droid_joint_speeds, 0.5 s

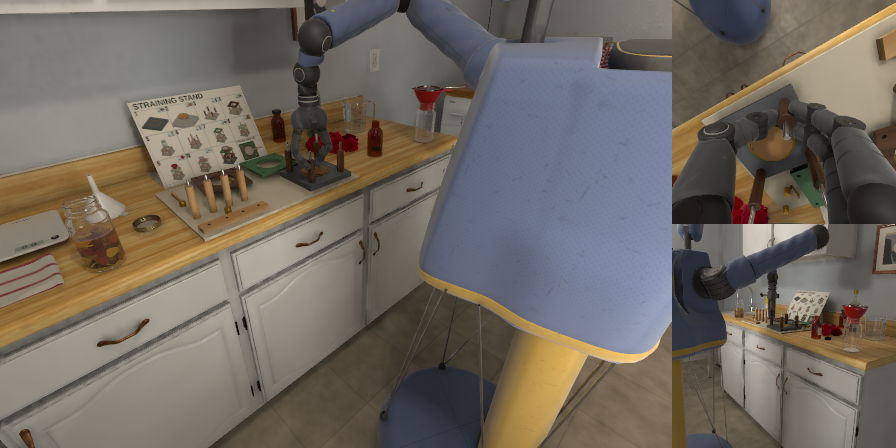R joints 121 29 -110 122 -71 20 138, 620 -73 1013, 0 1 -100, 72 70 1, 11, tips 0 -18 175, 15 15 177, -15 15 177. Torso joints 622. Base. Camera -36 776 1426, 48 -71 -52, -84 -54 -2

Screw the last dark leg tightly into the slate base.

[0.04, -0.01, -0.05, 0.00, 0.05, 0.01, 0.01, 0.90, 0.000, -0.057, 0.027, 0.000, 0.046, 0.018, 0.000, 0.049, 0.020, 0.000, 0.000, 0.000, 0.000]
